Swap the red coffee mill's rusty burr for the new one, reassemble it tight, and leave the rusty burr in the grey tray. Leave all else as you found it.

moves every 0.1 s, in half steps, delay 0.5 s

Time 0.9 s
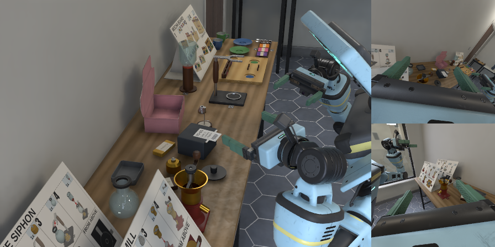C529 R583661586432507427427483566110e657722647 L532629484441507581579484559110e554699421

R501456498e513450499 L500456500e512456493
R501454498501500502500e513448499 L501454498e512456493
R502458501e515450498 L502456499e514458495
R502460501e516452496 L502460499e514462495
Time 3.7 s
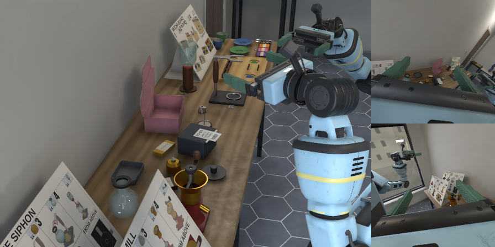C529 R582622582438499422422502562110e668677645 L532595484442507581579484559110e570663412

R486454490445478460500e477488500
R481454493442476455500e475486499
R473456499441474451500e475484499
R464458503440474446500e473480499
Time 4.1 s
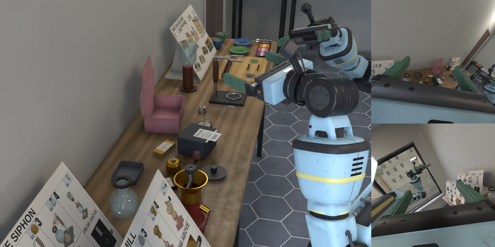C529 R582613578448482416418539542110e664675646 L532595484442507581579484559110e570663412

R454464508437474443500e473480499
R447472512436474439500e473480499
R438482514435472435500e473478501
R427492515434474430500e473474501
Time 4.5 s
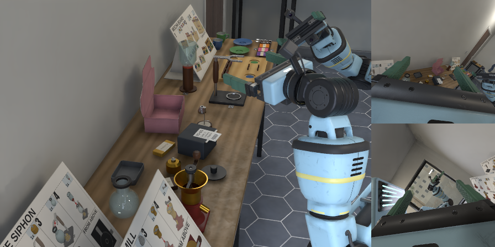C529 R577603576454463419435576502110e658672646 L532595484442507581579484559110e570663412

R416506521431476425500e473472499
R401520529428482422500
R389544536425486417500
R386564537424492415500
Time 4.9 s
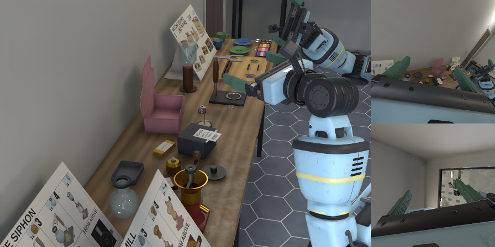C529 R568597578450450430474586457110e654668645 L532595484442507581579484559110e570663412

R392582537424498413500
R404598534424502415500e471466494
R416612533426508415500e473466493
R431620531428514416500e473464493
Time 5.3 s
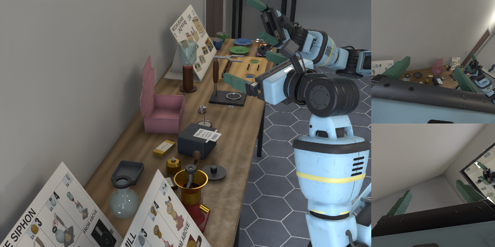C529 R544601584427453450532541415110e645661645 L532595484442507581579484559110e570663412

R451624528431520419500e475464493
R469628529437526421500e475464491
R488620528442532424500e477462492
R505614526445538427500e478462490
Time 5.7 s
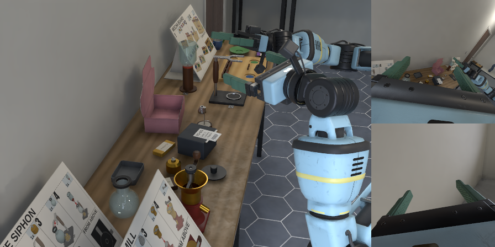C529 R524619591408481467537473411110e640656643 L532595484442507581579484559110e570663412

R519612528449542428500e478466490
R531598531454546432500e480466488
R542588530462550436500e480468488
R549570526466552441500e483466487
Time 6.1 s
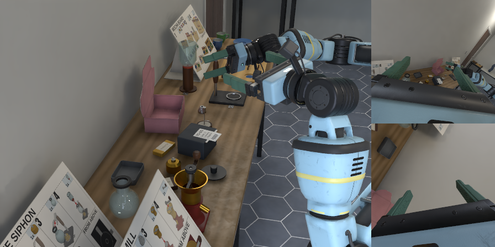C529 R514647598406527482490422438110e635649641 L532595484442507581579484559110e570663412

R555560525472550445500e485470488
R556542522477548448500e485470488
R557534518482546452500e485474488
R553522519486544459500e489478489
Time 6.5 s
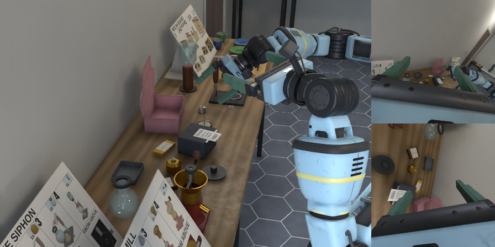C529 R519670604427568492434427482110e630642639 L532595484442507581579484559110e570663412

R547510519491542464500e491480489
R543508518494536467500e489484489
R537506516495532472500e491488489
R530496512498528477500e492488490
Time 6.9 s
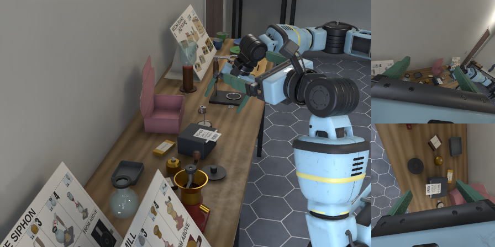C529 R531682610459591498411461525110e627635637 L532595484442507581579484559110e570663412

R526498509499522481500e492490492
R521502506500516485500
R515496506501512490500
R509496505500508494500
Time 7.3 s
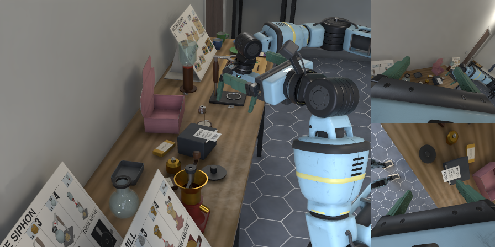C529 R542685614487599500418489556110e624630634 L532595484442507581579484559110e570663412

R504498501499504496500
hold
hold
hold
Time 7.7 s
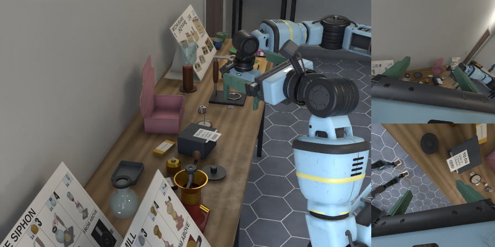C529 R547685616498600500426499567110e623629633 L532595484442507581579484559110e570663412

hold
B500503502
B501507504
B501512507
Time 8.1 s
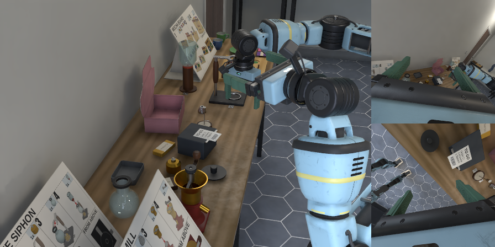C529 R548684616500600500427500568110e623629633 L532595484442507581579484559110e570663412

B501517510
B502522512
B502526514
B502529517
B502531519
B502533519
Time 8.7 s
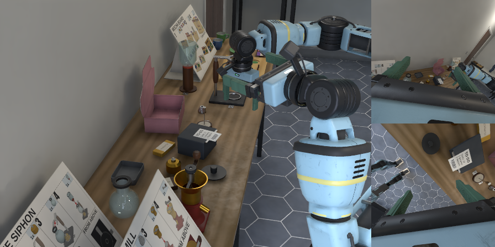C529 R544684611500600500426500567110e618629628 L530595479440507580578484560110e569663406

B502535520
B503536521
R500500500 B503536521
B502536520
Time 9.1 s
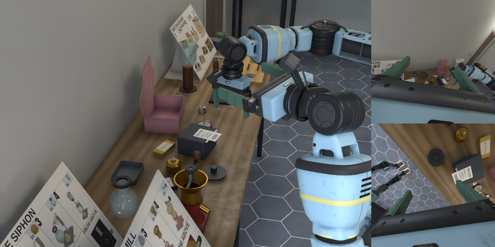C529 R534684595500600500423500564110e606629614 L526595462437507577576484564110e569663391

B502535520
B502533519
B502530518
B502527516
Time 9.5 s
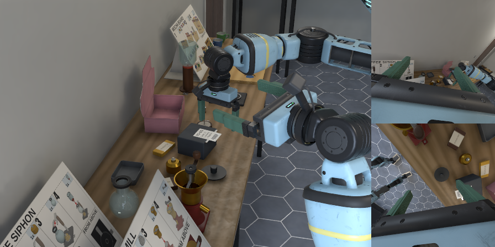C529 R521684574500600500419500559110e592629597 L522595440432507573571484568110e569663372

B502524514
B502520512
B502516509
B501511506
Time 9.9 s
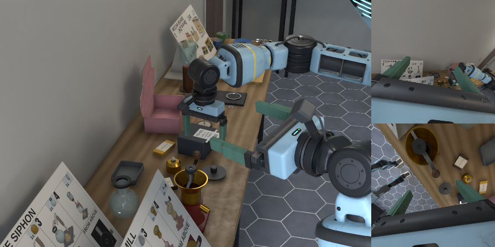C529 R512684554500600500416500554110e583629584 L520595421428507569568484572110e570663358

B500506504
hold
hold
hold
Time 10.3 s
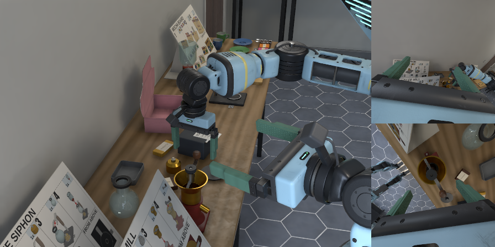C529 R504684537500600500413500550110e573629569 L518595404425507566564484575110e572663343

hold
hold
hold
hold
